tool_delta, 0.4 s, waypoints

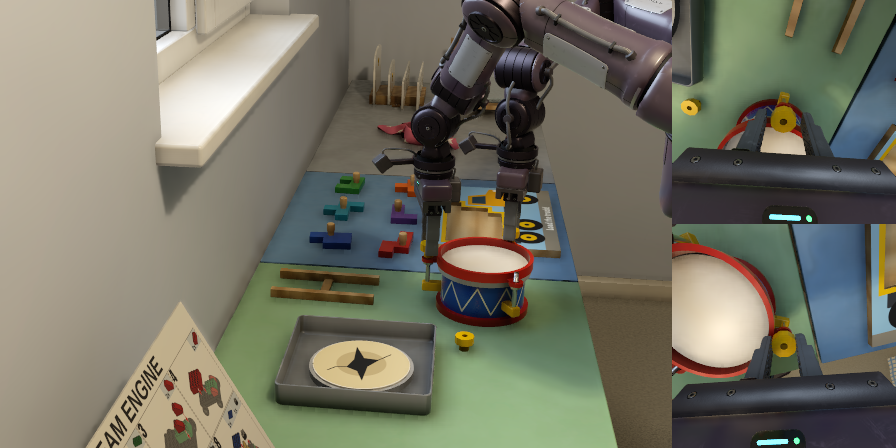R 313 633 1610, 1 100 0, 32 -1 95, 27. L 165 633 1545, 0 100 -1, -5 1 100, 41. Base. Camera 745, 0 36 93, 100 -1 0

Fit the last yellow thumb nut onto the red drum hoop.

R500500500500500500473 L500500492500500500507 B500500500
